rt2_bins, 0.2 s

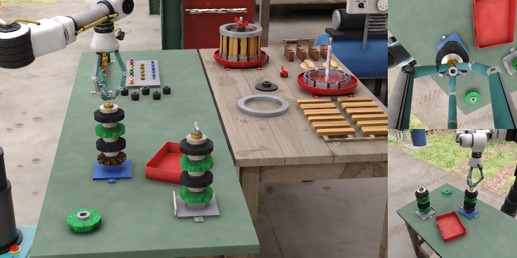R 489 -130 264, 0 0 -100, 56 -83 0, 16, tips 0 -13 198, 13 8 199, -13 8 199. Base. Camera 889 -1899 947, -7 91 -41, 100 8 0

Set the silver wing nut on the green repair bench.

0 119 107 132 128 128 128 254 128 128 128 128 128 128 128 128 128 128 128 128
